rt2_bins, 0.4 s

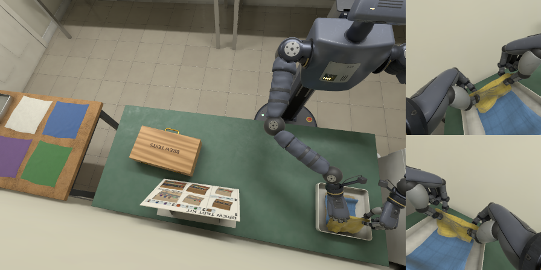R 715 89 913, 29 36 -89, 94 6 33, 0, tips 16 39 124, 16 55 125, 7 44 67, -10 42 60, -22 40 54. L 718 182 914, 27 -38 -88, -94 10 -33, 0, tips 15 -36 124, 17 -52 124, 7 -44 68, -10 -42 60, -21 -40 54. Base. Camera 782 -423 1960, -33 -15 -93, -16 98 -10

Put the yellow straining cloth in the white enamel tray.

0 114 128 115 129 125 128 255 128 128 128 128 128 128 128 128 128 128 128 128 128 128 128 114 128 114 129 125 128 255 128 128 128 128 128 128 128 128 128 128 128 128 128 128 128 128 128 128
